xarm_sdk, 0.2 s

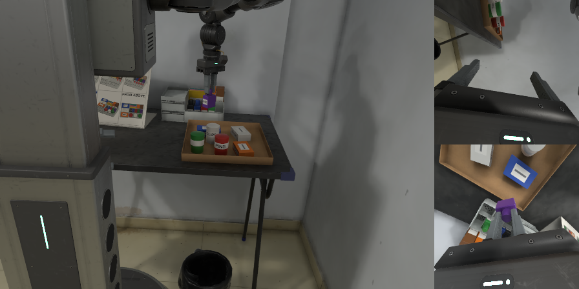R 548 -321 885, 0 0 -100, -69 72 0, 20. L 80 -57 826, 30 -95 -9, -30 -18 94, 110. Base. Camera -674 -302 1193, 91 -5 -41, -2 -100 6
right.set_servo_cartesian([547.8, -321.1, 885.0, -179.9, 0.2, -136.2])
right.set_gripper_position(158)
left.set_servo_cartesian([80.2, -56.6, 825.8, 95.4, -19.8, 15.9])
left.set_gripper_position(850)
base.move(0.0, 0.0, 0.0)

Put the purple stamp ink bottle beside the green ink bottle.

right.set_servo_cartesian([587.0, -343.6, 889.8, -180.0, -0.1, -122.2])
right.set_gripper_position(142)
left.set_servo_cartesian([80.7, -56.7, 825.8, 95.5, -19.7, 15.9])
base.move(-0.1, 0.0, 0.0)
